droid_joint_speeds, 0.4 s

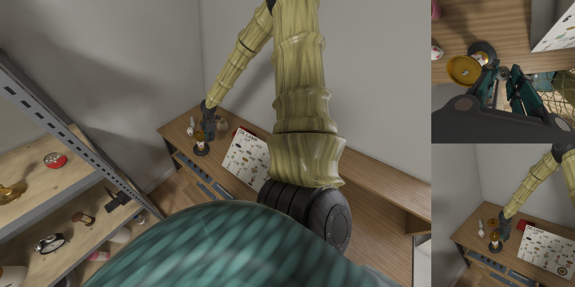R joints 134 35 2 116 -64 -28 -40, 620 -405 206, 1 1 -100, -97 26 -1, 25. Torso joints 794. Base. Head -39 50. Camera 111 -49 879, 50 -40 -76, -62 -78 0

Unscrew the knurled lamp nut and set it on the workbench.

[-0.36, -0.46, -0.33, -0.01, 0.56, 0.70, 1.64, 0.85, 0.001, 0.000, 0.000, 0.000, 0.00, 0.00]
